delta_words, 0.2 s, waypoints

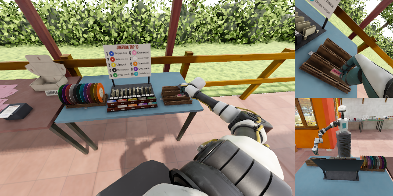R 301 555 616, 3 100 8, -7 -7 99, 0, tips 15 40 124, 24 52 126, 7 53 125, -10 43 56, -22 42 51. Base. Head -32 43. Camera 680, 1 70 71, 100 -1 0

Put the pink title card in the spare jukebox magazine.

R left 62 near 6 cw 2t502512496i498494498m500495497r500500500l500500500 B500500500
